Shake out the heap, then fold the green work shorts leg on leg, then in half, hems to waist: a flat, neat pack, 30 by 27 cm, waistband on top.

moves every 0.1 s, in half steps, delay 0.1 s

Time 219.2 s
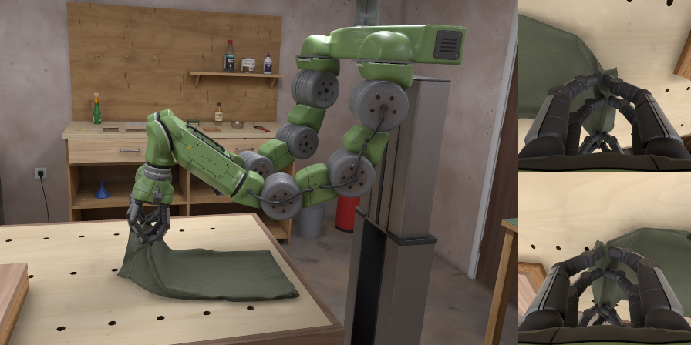C515 R429611542481598494594520527003t518492645i518511646m482505646r482490646e499585581 L437611510481598495406480474000t518502645i518486646m482497645r482512644e517583513

R545476512498500507500 L549478514498500507500
R546480514498500507500 L549480514498500507500
R546482514498500507500e518506508 L549482514497500506500e547500505
R546484514498500507500e513510505 L549486514497500506500e551494504
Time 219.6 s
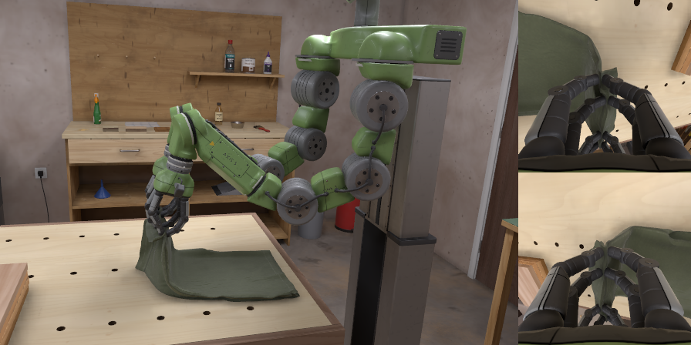C515 R439606545476597493593525526003t518492645i518511646m482505646r482490646e507587584 L447606513475597493407474474000t518502645i518486646m482497645r482512644e527586514

R548488513 L549488514498500504500
R548494513498500504500 L549492514498500504500
R549492514498500504500 L551492513498500504500
R549492514498500504500m500456463 L552492514500500503500
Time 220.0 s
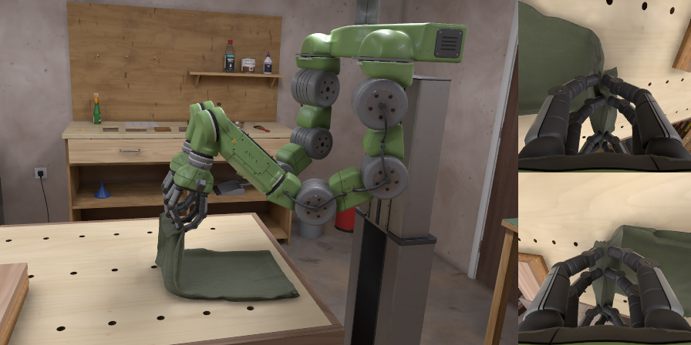C515 R449604547472596492592530526003t518492645i518511646m482505646r482490646e515591588 L457604515471595492408470474000t518502645i518486646m482497645r482512644e538586515

R549494514500500503500 L552494514500500503500
R549496514500500503500 L551496513i500545467
R548498513 L549500514499500501500
R546500514 L549502514
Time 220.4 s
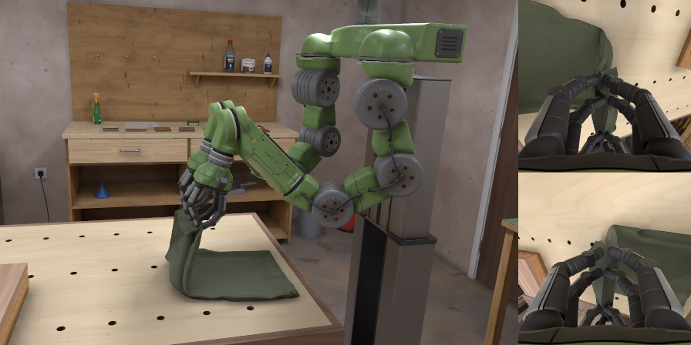C515 R459603550469595491591532526003t518492645i518511646m482505646r482490646e524592593 L468603518469595492409468474000t518502645i518486646m482497645r482512644e548588515

R546506514 L549506514
R546512514 L549510514
R546516514 L549516514
R545518512 L548520513500500497500
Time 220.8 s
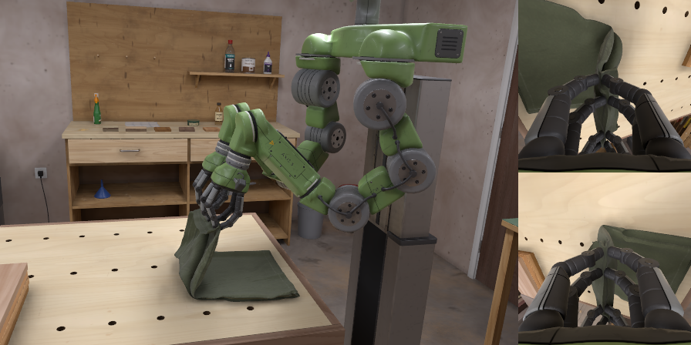C515 R469605553469595491591532526003t518492645i518511646m482505646r482490646e532593598 L478605522468594491409467475000t518502645i518486646m482497645r482512644e558589515

R544520511500500497500 L545520512
R544522511502500496500 L545520512502500496500
R542524512503500494500 L545524512
R541526511503500494500 L544526511503500494500
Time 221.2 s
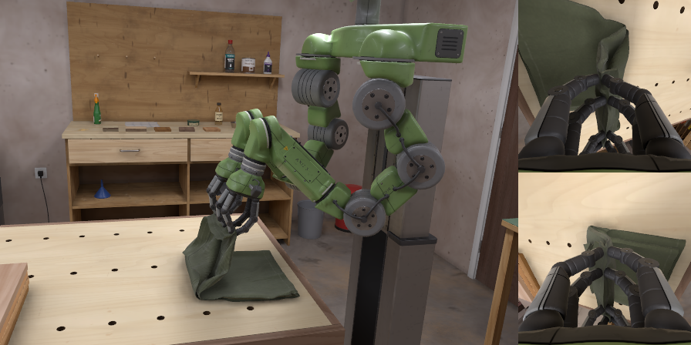C515 R478609556471595491592531526003t518492645i518511646m482505646r482490646e539595604 L488609524470595492408469475000t518502645i518486646m482497645r482512644e567591513

R538528511502502493500 L541528511502500493500
R538530511 L541530511502500493500
R537532509502500493500 L541532511502500493500
R535532511503500492500 L538532511502500493500
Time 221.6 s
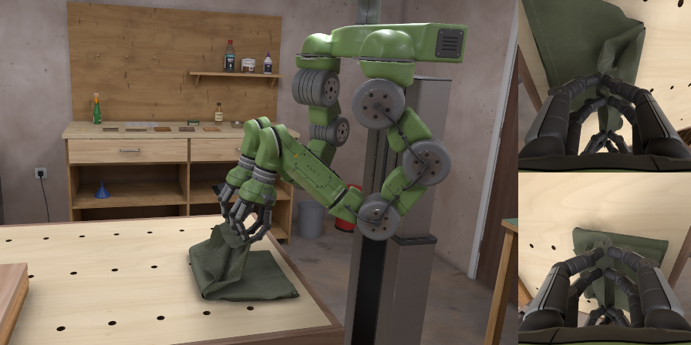C515 R486616558474596493593527526003t518492645i518511646m482505646r482490646e545597609 L496616527474596493407473474000t518502645i518486646m482497645r482512644e575592510

R535534511503500492500 L537532509502500490500
R534532509502500490500 L535534508503500489500
R530530508503500489500 L531532509503500489500
R524526508503500492500 L527528508503500492500
